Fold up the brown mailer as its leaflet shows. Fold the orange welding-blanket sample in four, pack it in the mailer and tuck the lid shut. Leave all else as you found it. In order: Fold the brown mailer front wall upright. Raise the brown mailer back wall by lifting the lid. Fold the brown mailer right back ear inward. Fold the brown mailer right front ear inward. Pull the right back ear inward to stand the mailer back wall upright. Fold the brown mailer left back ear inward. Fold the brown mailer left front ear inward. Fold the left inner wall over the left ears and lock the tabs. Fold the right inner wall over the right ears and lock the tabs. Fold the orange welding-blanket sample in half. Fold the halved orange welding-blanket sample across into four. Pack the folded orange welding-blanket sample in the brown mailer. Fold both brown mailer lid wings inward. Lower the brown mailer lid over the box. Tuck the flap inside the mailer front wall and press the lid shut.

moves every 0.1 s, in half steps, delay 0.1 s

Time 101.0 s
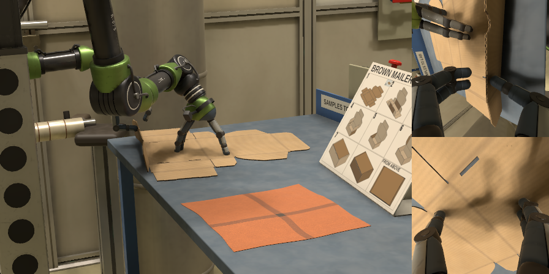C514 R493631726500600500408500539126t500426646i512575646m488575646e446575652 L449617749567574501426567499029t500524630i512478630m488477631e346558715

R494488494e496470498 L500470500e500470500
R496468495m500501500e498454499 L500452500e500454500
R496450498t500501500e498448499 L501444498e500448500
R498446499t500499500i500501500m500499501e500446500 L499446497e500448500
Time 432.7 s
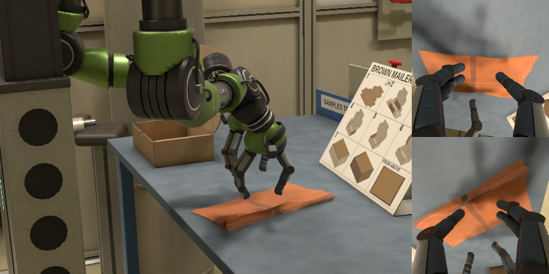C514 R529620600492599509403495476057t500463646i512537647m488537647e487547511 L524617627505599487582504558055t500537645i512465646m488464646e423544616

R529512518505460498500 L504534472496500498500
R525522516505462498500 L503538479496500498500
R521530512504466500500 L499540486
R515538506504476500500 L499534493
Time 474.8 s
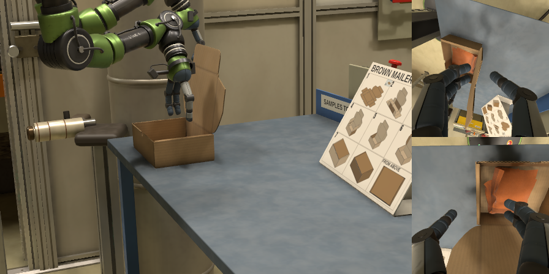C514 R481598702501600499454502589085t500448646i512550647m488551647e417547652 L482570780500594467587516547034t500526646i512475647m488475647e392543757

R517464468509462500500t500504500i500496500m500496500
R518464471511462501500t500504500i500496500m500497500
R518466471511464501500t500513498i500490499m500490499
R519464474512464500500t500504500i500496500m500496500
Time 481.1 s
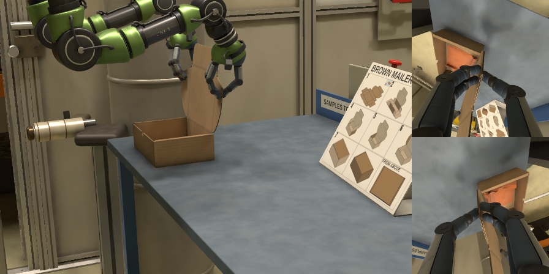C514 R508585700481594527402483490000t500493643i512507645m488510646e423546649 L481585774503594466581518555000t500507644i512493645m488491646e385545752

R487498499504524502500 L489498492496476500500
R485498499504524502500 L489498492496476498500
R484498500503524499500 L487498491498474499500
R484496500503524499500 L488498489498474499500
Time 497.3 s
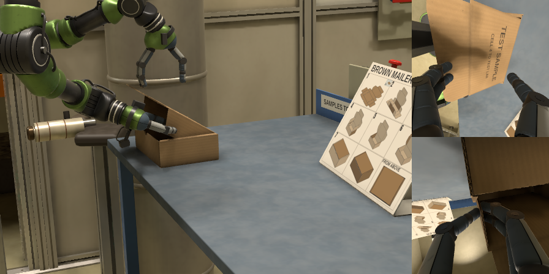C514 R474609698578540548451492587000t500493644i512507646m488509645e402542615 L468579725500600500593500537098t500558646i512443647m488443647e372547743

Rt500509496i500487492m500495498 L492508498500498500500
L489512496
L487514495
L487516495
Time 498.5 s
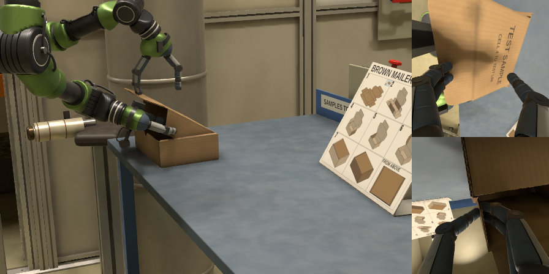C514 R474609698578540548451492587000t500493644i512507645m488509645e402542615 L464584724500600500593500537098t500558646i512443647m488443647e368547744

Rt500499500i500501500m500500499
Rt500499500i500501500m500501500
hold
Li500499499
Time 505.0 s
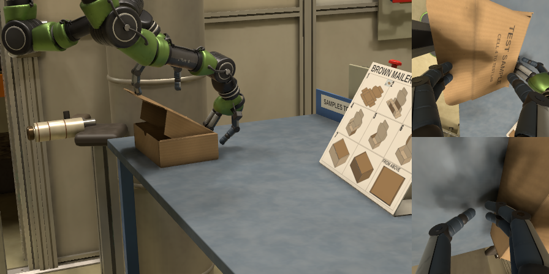C514 R505627737469594516414479454017t500483645i512516647m488516646e444536671 L464584724500600500593500537099t500558646i512443647m488442647e368547744

R497498501 L493508496
L492510498503500495500m500500501
L492510498501500494500
L492510498502500492500m500501501
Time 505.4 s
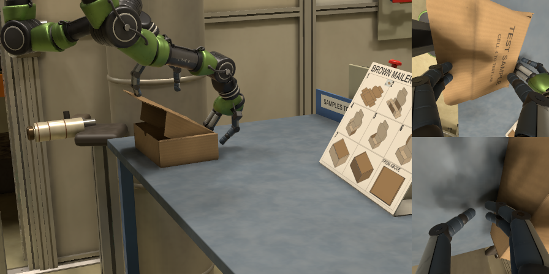C514 R505627737469594516414479454017t500483645i512516647m488516646e444536671 L464585724501600501592498538099t500558646i512443647m488442647e367547744

L493510496502500492500
L495510497504500493500m500502500
L495510497504500493500
L496510498504500493500
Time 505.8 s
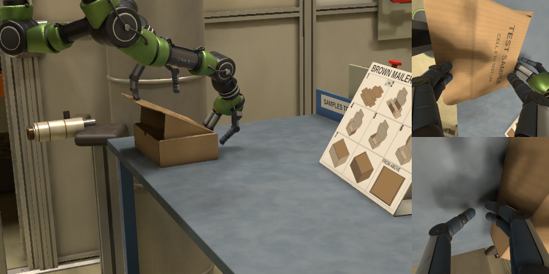C514 R505627737469594516414479454017t500483645i512516647m488516646e445536671 L463587723506600502592494538099t500558646i512443647m488442647e364547745

L496510500504500493500
L496510500502500492500m500501499
L496510498502500492500
Ri500501499 L496510498502500492500
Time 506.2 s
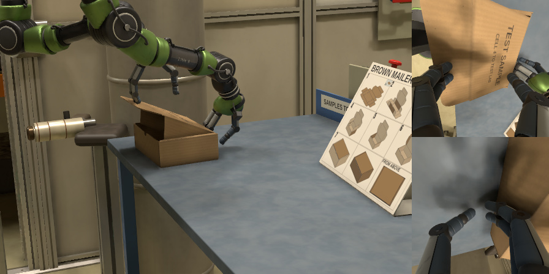C514 R505627737469594516414479454017t500483645i512516647m488516646e445536671 L463589723509600504592490538098t500558646i512443647m488443647e362547746

L498510499505500491500m500499500
L498508499505500491500
Ri500501500 L498508499503500490500
L500506500503500490500
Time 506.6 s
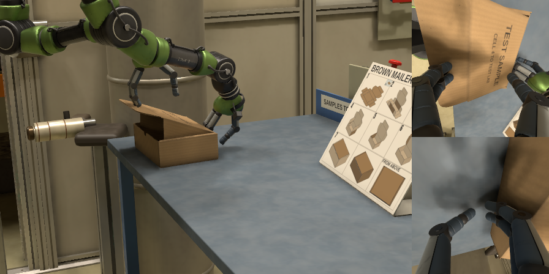C514 R505627737469594516414479454017t500483645i512516646m488516646e445536671 L463591723513599505591486538098t500558646i512442646m488443646e360547747

L500506500502500492500
Ri500501501 L500504500504500493500
hold
hold
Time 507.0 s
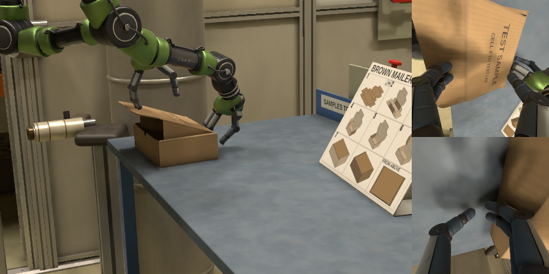C514 R505627737469594516414479454017t500483645i512517646m488516646e445536671 L463592723518598507591481537099t500558646i512442646m488443646e358547748

hold
L496498500499500502500i500500501
L492496498498500504500
L489496496496500507500
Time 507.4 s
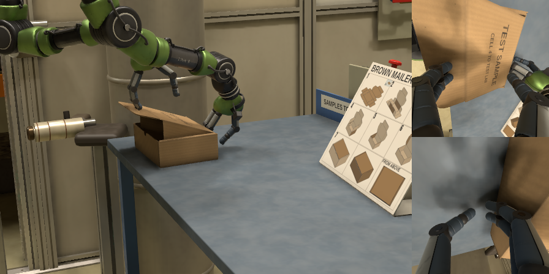C514 R505627737469594516414479454017t500483645i512517647m488516646e445536671 L463592723519598508590480537098t500558646i512443647m488443646e358547748

Ri500499500 L485498494496500507500i500499500
L483504493496500507500
L483510493498500508500
L485516494
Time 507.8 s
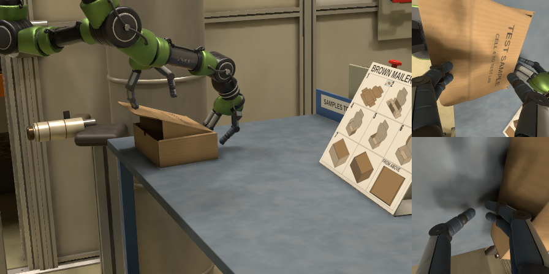C514 R505627737469594516414479454017t500483645i512517647m488516646e444536671 L460592722514599505591485538098t500558646i512443647m488443646e358547748

L489520494498500504500
L493522496498500504500i500499499
L493522496498500504500
L493522496498500504500
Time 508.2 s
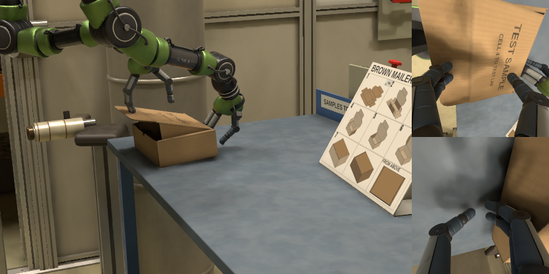C514 R505627737469594516414479454017t500483645i512516647m488516646e444536671 L459595722511599504592488538098t500558646i512443647m488443646e358547748

L492524498498500504500i500498500
L492524498498500504500
L492524498
L495522497499500502500
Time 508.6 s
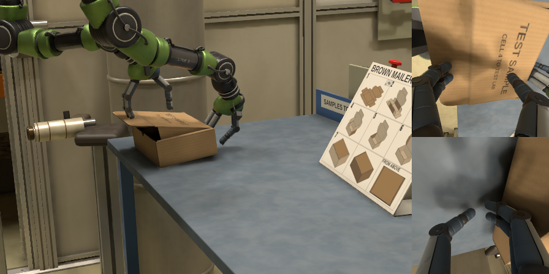C514 R505627737469594516414479454017t500483645i512516647m488516646e444536671 L458599721509600503592491538099t500558646i512442646m488443646e358547748

L495524497499500502500
L495524497499500502500i500501500
L495524497499500502500
L496524498499500502500
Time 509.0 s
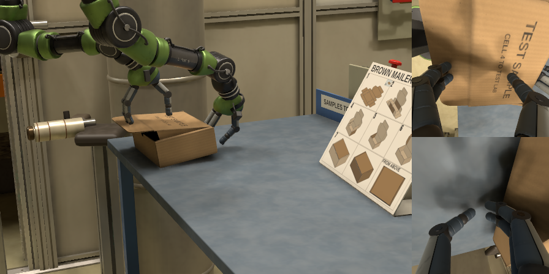C514 R505627737469594516414479454017t500483645i512516647m488516646e444536671 L457604721507600503592492538099t500558646i512442646m488443646e358547748

L496524498499500502500
L496522498499500502500
L496524498499500502500
L496522498
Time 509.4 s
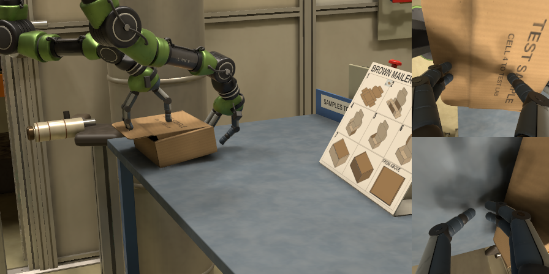C514 R505627737469594516414479454017t500483645i512516647m488516646e444536671 L457608721506600502592494538099t500558646i512442646m488443646e358547748

L496522498
L496518498502500496500
L496514498504500493500i500501500
L496510500503500490500
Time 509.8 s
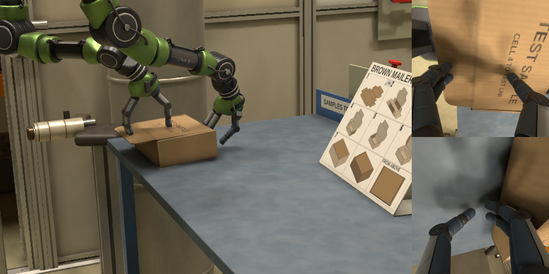C514 R505627737469594516414479454017t500483645i512516647m488516646e444536671 L456612721506600502592494538099t500559646i512442646m488443646e359547748

L496508500504500489500
L497508501505500487500m500499501
L500508500505500487500
L500508500505500487500
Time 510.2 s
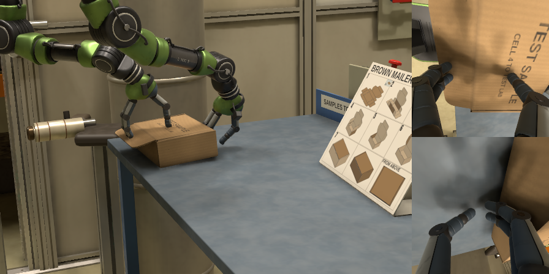C514 R505627737469594516414479454017t500483645i512516647m488516646e444536671 L456612720512599505592487538099t500559646i512442646m488442647e357547749

L500508500505500487500i500501501
L500508500506500489500
L502508501505500491500m500502500
hold
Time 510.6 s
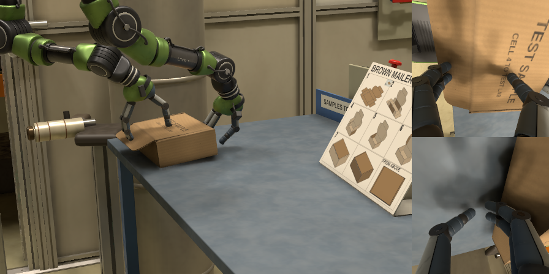C514 R505627737469594516414479454017t500483645i512516647m488516646e445536671 L456613721518598507591481538100t500558646i512441646m488440647e355547750

Lt500498500i500503500m500502500
L499506502t500494501i500506501m500504501
Lt500491501i500508501m500506501
Lt500494501i500507501
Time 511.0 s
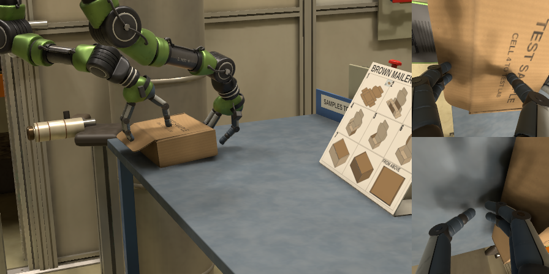C514 R505627737469594516414479454017t500483645i512516647m488516646e445536671 L457613721520598508590479537099t500557646i512441646m488441646e355547750

Lt500498500i500505501m500504501
Lt500501499i500502500m500503500
Lt500502499m500502500
L499504502502500496500t500503500i500501500m500501500
L501504503503500495500
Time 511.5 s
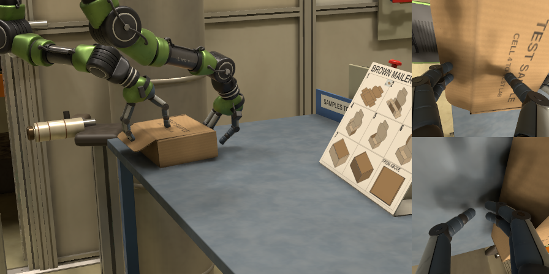C514 R505627737469594516414479454017t500483645i512516647m488516646e445536671 L457613721520598508590479537093t500554646i512444646m488443647e355547750

L501506503504498493500
L502508501505498491500t500502500i500501501
L504508502505500491500i500501501
L504508502503500490500m500501501
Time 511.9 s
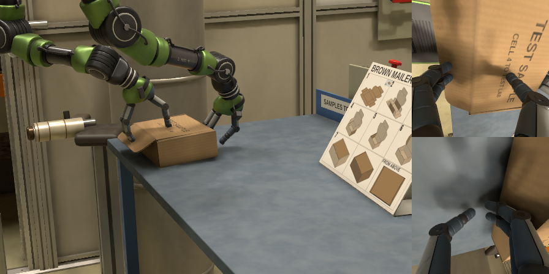C514 R505627737469594516414479454017t500483645i512516647m488516646e445536671 L457614721522597509590476538097t500556646i512443646m488442646e355547751

L504508502503500490500m500501500
L504506502503500490500
L505506503505500491500
L505506503505500491500
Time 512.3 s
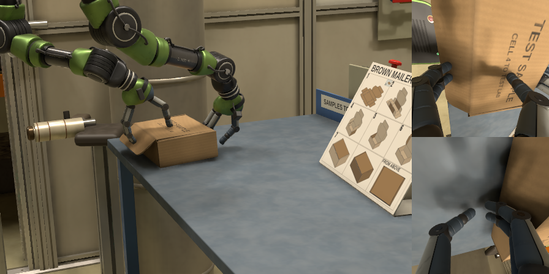C514 R505627737469594516414479454017t500483645i512516647m488516646e445536671 L457614721526596510589472537098t500557646i512442646m488442646e355546751

L507506504
L507504504502500492500
L507502504502500492500t500501500i500501501m500501501
L507502504
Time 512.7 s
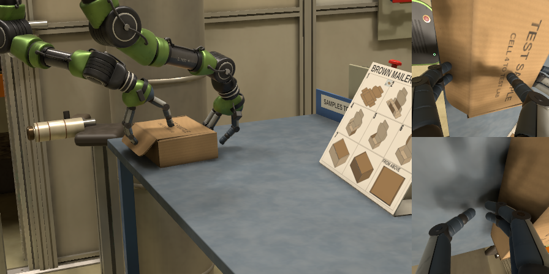C514 R505627737469594516414479454017t500483645i512516647m488516646e445536671 L459615721529595512588469536098t500557646i512442646m488442646e355546751

L507502504504500493500
L509502505m500502501
L509500505m500503501
Ri500501500 L509500505i500504501m500504501
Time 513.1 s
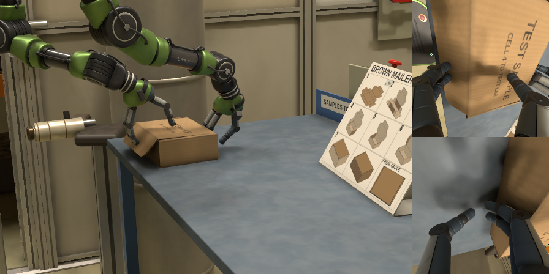C514 R505627737469594516414479454017t500483645i512516647m488516646e445536671 L460615722531594513587467536101t500558646i512440646m488440646e355546751

L509498505m500505501
Ri500502500 L507498504i500506501m500506501
L507498504m500507501
Li500508501m500508501
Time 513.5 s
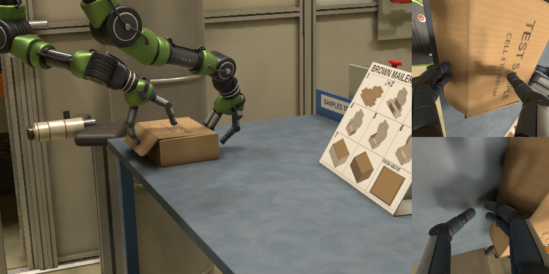C514 R505626737469594516414479454016t500483645i512515646m488516646e445536671 L461614722531594513587466536102t500558646i512439646m488439646e355547751

Ri500503500 Lm500509501
Li500509501m500510501
R493502496499500497500i500504501m500501501 Li500510501m500510501
Lm500511501
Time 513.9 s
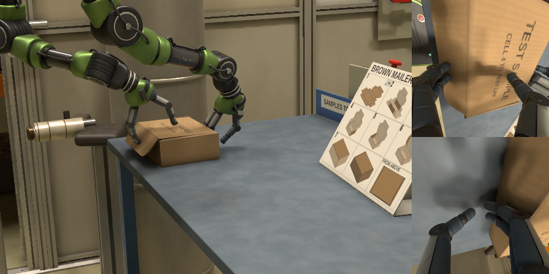C514 R505626737468593516414479454016t500483645i512515646m488516646e445536671 L461614723531594513587466536101t500558646i512440646m488439646e355547751

Ri500505501 Li500510501
R492504498m500501500 Li500510501m500511502
Li500510501
Ri500505501m500501500 Li500510501m500511502
Rm500502500 L504496500500502496500i500510501m500511501
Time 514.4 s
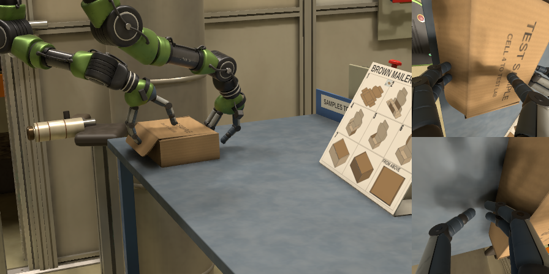C514 R506626737469594516414479453016t500483645i512515647m488516647e445536671 L461615723531594513587466536100t500558646i512441646m488441646e355547751

L506496501
Ri500505500 L508496502i500510501m500512501
L508494502502500496500
L508494502
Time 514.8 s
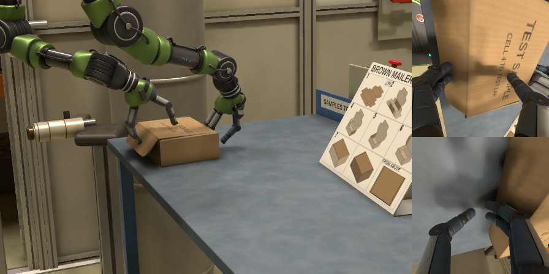C514 R506626737469594516414479453017t500483645i512516647m488516647e445536672 L461614723532594512587466535099t500558646i512442646m488442646e355546751

L508494502i500510502
L510494503
L511492501
L511492501501500494500
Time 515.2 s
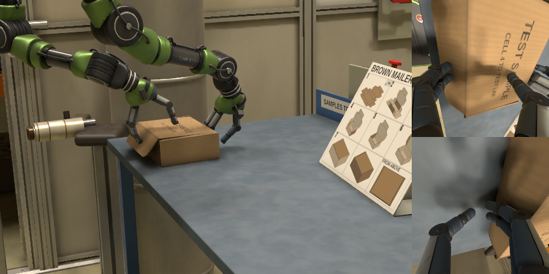C514 R506626737469594516414479453017t500483645i512516646m488517647e445536672 L461614723532594513587466535099t500558646i512442646m488442646e355547751

Ri500505501 L511492501m500512502
Rm500501499 L510492503
L510492503
L510490503503500495500i500511501
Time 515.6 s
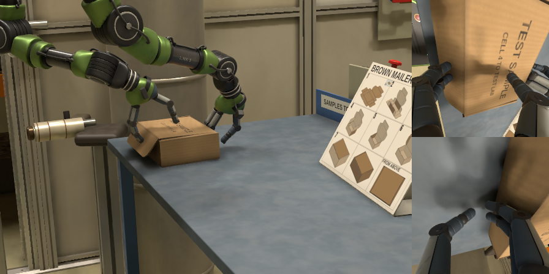C514 R506626738469594516414479453017t500483645i512517647m488516647e446535672 L462613723533594513587465535099t500558646i512441647m488441646e355547750

L511488501i500512501
Rm500503501 L511486501m500513501
L512484502501498494500m500514501
L511484504
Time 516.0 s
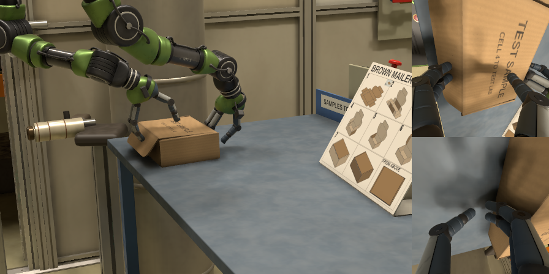C514 R506626738469594516414479453017t500483645i512517647m488515646e446535672 L463612724533593513587464534099t500558646i512442646m488442647e355547750

Rm500503501 L510482503
L510480503503500495500
Ri500504500 L510480503
L510480503503500495500
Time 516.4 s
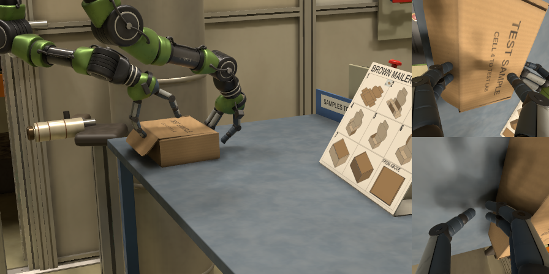C514 R506626738469594516414479453017t500483645i512517647m488516646e446535672 L464610724534593514586463535097t500558646i512444647m488443647e355547750

L510480503501500494500i500508501m500510501
L509478505i500506501
Ri500503501 L507480504i500504501m500507501
L505482503503498495500i500502501m500504501
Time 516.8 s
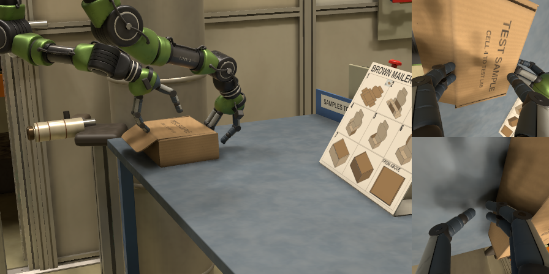C514 R505626737469594516414479453018t500483645i512518646m488517647e445536671 L465606724536592514586461534092t500558646i512449647m488449647e355546750

Ri500500501m500500501 Li500499500m500493499
Ri500499500m500499500 Li500499500m500490499
Li500499500
Ri500499499 Li500499500
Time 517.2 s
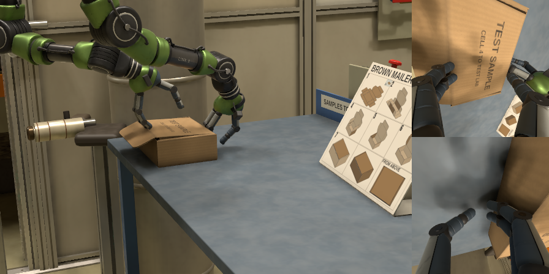C514 R505627737469594516414479453019t500483645i512519647m488518647e445536671 L466604725538591515585459534094t500558646i512446648m488448647e355547750

Ri500498499 Lm500496500
R498498499 Li500498499m500498499
L495496497502502496500t500498500i500500499m500501500
Ri500499500 L488490493502504492500t500494500i500503500m500505500
L480484487505506487500t500489501i500508501m500509501
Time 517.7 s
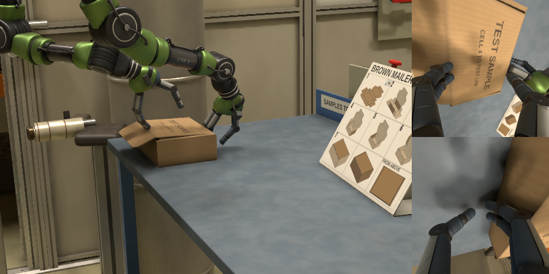C514 R505627737469594516414480454018t500483645i512517646m488517647e444536671 L466604725539591515584458534096t500557646i512444647m488445647e355546751

L471482482506508481500t500485500i500512500m500513500
L463486480508506477500t500501500i500499500m500499500
L457494479509504475500t500503499i500499499m500498499
L453500477509500475500
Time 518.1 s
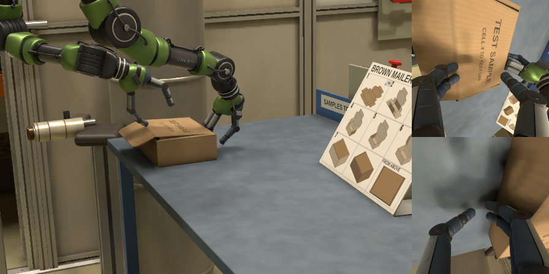C514 R505627737469594516414480454017t500483645i512516646m488517647e444536671 L461601722549585517580448529079t500548646i512451647m488453647e351546755

L452502476509500475500t500500499m500501499
L452502476509500475500t500498500i500501500m500502500
L453504477508500477500t500499500m500501500
L455508478508500477500t500498500i500502500m500502500
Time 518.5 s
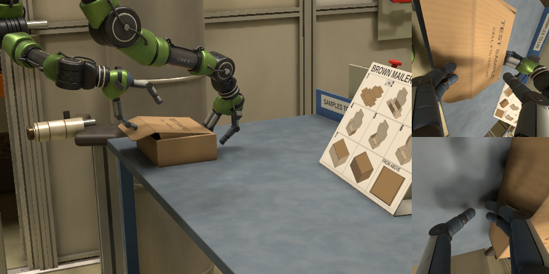C514 R505627737469594516414480454017t500483645i512516646m488517647e444536671 L453601718562576522571435525082t500550646i512450647m488452646e350545761

L457516479507500479500t500493500i500506500m500506500
L458522481508500482500t500496500i500505500m500503500
L460524482507500483500t500497500i500503500m500503500
L466522483506500485500i500501500
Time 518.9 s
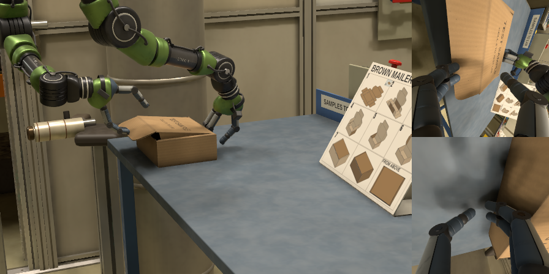C514 R505627737470594516414480454017t500483645i512516646m488517647e444536671 L446604714571566525562425522072t500545646i512456647m488456646e353545763

L473516487505500487500
L484510491
L490504497
hold
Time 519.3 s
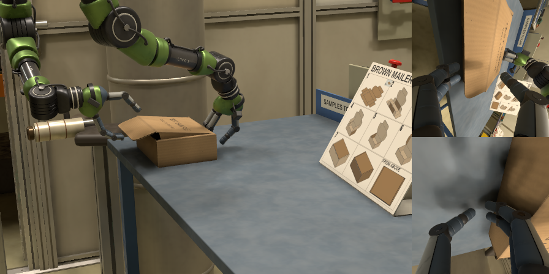C514 R505627737470594516414480454017t500483645i512516646m488517647e444536671 L442606713575560527557420520072t500545646i512456647m488456646e357545762

L498500499500500500500
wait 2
L501496498
L503492499
L504490500
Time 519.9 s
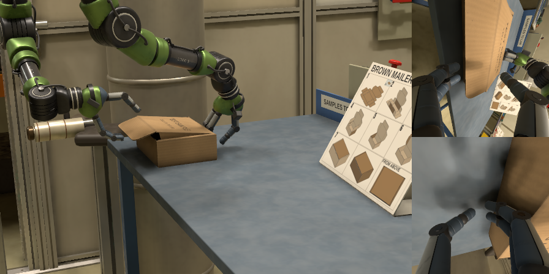C514 R505627737470594516414480454017t500483645i512516646m488517647e444536671 L442606713575560527557420520072t500545646i512456647m488456646e357545762

L506490501
L506494501
L506496501
L505498503
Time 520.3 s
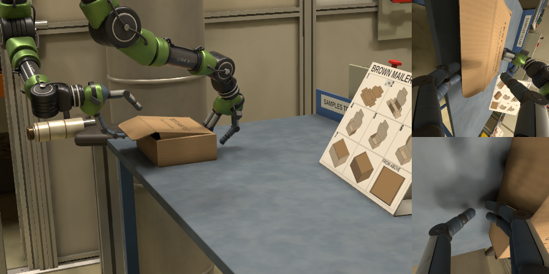C514 R505627737470594516414480454017t500483645i512516646m488517647e444536671 L443605713575560527557420520072t500545646i512456647m488456646e357545762

L505498503
L504500502
hold
hold
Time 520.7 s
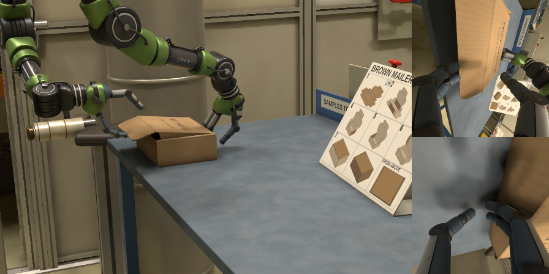C514 R505627737470594516414480454017t500483645i512516646m488517647e444536671 L445605713575560527557420520072t500545646i512456647m488456646e356545762

Li500501500
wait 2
L500502500
Rm500499499 L501506498
L503508499i500501500m500500501
L504510500
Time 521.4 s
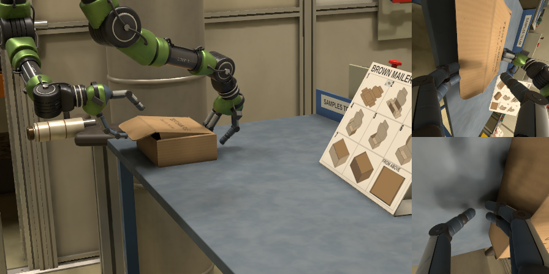C514 R505627737469594516414480454017t500483645i512516646m488516646e444536671 L445605713575560527557420520072t500545646i512456647m488456646e356545762

L506508501
L506508501m500501500
Rm500501501 L508508502
L508508502
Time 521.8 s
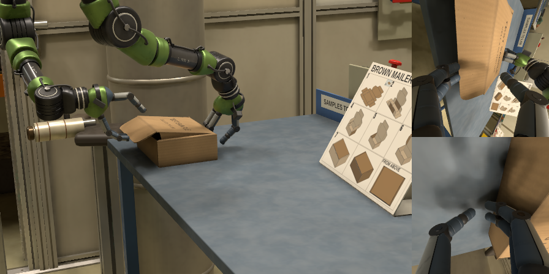C514 R505627737469594516414480454016t500483645i512516646m488515646e444536671 L446607714575560527557420520072t500545646i512456646m488456647e356545761

Rm500502501 L508504502i500502500
Ri500501501 L508502502m500502500
Ri500502501m500502501 L507498504
Rm500503501 L507498504m500503500
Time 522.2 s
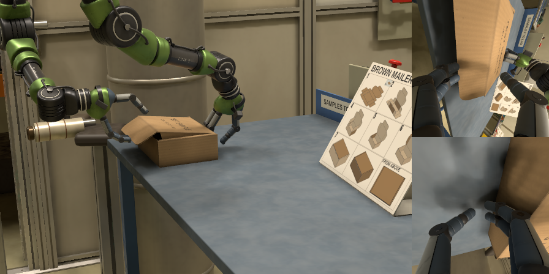C514 R505627737469594516414480454016t500483645i512515646m488515646e445536671 L447608714575560527557420520073t500545646i512455646m488455647e356546760

Ri500502500 L508494502i500504501m500504500
L510494503
Rm500503500 L510492503
Rm500504500 L510492503i500505500m500505500
